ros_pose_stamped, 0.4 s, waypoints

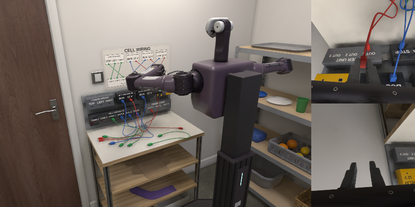R 486 -365 212, 75 15 -65, -19 98 0, 26. L 602 69 220, 49 -13 -86, 25 97 0, 12. Base. Camera -778 851 792, 81 -45 -36, -49 -87 -2
right_pose: {position: {x: 0.4860, y: -0.3654, z: 0.2122}, orientation: {x: -0.087, y: 0.903, z: 0.042, w: 0.419}}
right_gripper: {position: 0.0256}
left_pose: {position: {x: 0.6021, y: 0.0686, z: 0.2200}, orientation: {x: 0.120, y: 0.958, z: -0.034, w: 0.259}}
left_gripper: {position: 0.0117}
base: {forward: 0.0000, left: 0.0000, turn_left: 0.000}

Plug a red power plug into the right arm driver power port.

right_pose: {position: {x: 0.4858, y: -0.3651, z: 0.2123}, orientation: {x: -0.086, y: 0.904, z: 0.041, w: 0.418}}
left_pose: {position: {x: 0.6259, y: 0.0724, z: 0.2227}, orientation: {x: 0.016, y: 0.961, z: -0.004, w: 0.276}}
left_gripper: {position: 0.0000}
base: {forward: 0.0000, left: 0.0003, turn_left: 0.000}
